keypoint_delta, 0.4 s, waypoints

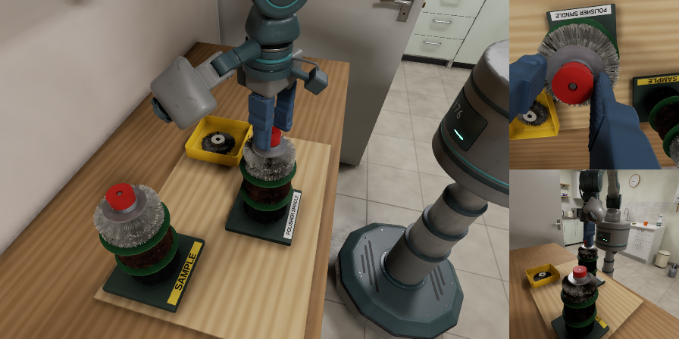R 20 341 381, -1 100 -1, -62 -1 -79, 46. Camera 1443, 1 74 67, 100 -1 0

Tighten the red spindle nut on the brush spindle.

R517499497446500511559500487
